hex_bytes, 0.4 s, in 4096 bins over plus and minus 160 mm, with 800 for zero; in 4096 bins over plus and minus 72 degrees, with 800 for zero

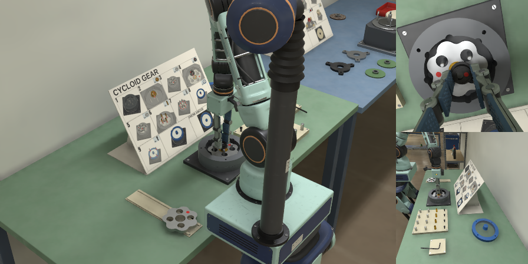R 78 990 1467, 0 100 1, -64 1 -77, 29. Base. Camera 1064, 0 55 84, 100 0 0

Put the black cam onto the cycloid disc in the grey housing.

800804873800800800D95800800800
